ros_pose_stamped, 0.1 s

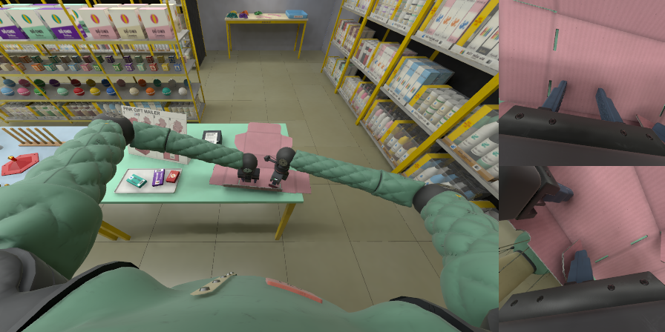R 643 -71 49, -4 15 -99, 93 -35 -8, 0. L 674 65 16, 21 0 -98, -2 -100 0, 56. Base. Head 6 50. Camera 138 9 794, 63 7 -77, 10 -99 0
right_pose: {position: {x: 0.6430, y: -0.0712, z: 0.0492}, orientation: {x: -0.820, y: -0.567, z: -0.027, w: 0.070}}
right_gripper: {position: 0.0000}
left_pose: {position: {x: 0.6744, y: 0.0649, z: 0.0164}, orientation: {x: 0.994, y: -0.011, z: 0.106, w: 0.001}}
left_gripper: {position: 0.0556}
base: {forward: 0.0000, left: 0.0000, turn_left: 0.000}
head: {pan: 0.103, tilt: 0.871}

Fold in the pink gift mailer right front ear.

right_pose: {position: {x: 0.6586, y: -0.0961, z: 0.0559}, orientation: {x: -0.821, y: -0.567, z: -0.028, w: 0.064}}
right_gripper: {position: 0.0003}
left_pose: {position: {x: 0.6741, y: 0.0645, z: 0.0053}, orientation: {x: 0.994, y: -0.015, z: 0.106, w: 0.003}}
left_gripper: {position: 0.0564}
